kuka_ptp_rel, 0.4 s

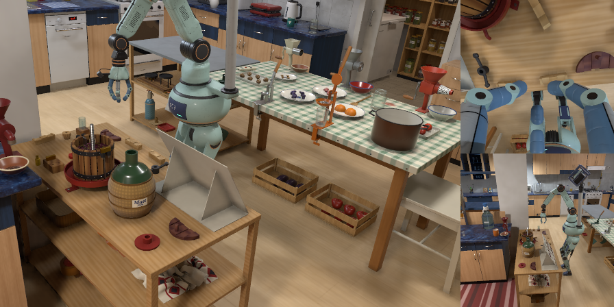R joints 3 21 120 9 33 117, 430 -4 284, 6 8 -100, -61 -79 -10, 32, tips 0 -24 147, 20 12 147, -21 12 147. Torso joints 321. Base. Camera 1454 1755 1021, -64 -63 -44, -73 68 8

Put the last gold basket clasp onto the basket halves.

GRIP(32.2)
SET_base({forward 7.9, left -3.4, turn_left 2.01})
